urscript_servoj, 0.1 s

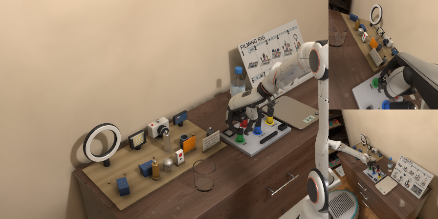R joints 33 15 115 38 52 -114, 556 -171 869, 1 0 -100, 86 51 1, 14, tips 19 42 176, 25 91 177, 10 63 100, -14 58 89, -31 57 80. Torso joints 442. Base. Camera -320 829 1862, 67 -49 -55, -62 -78 -7
servoj([0.5839, 0.2605, 2.0111, 0.6601, 0.9001, -1.9878])
rq_move(229)
set_thumb([0.019, 0.042, 0.176])
set_index([0.025, 0.091, 0.177])
set_middle([0.010, 0.063, 0.100])
set_ring([-0.014, 0.058, 0.089])
set_little([-0.031, 0.057, 0.080])
set_torso([0.442])
set_base([0.000, 0.000, 0.0000])

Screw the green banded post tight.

servoj([0.5837, 0.2606, 2.0108, 0.6595, 0.8997, -1.9869])
rq_move(246)
set_thumb([0.003, 0.050, 0.176])
set_index([0.040, 0.084, 0.177])
set_little([-0.030, 0.057, 0.080])
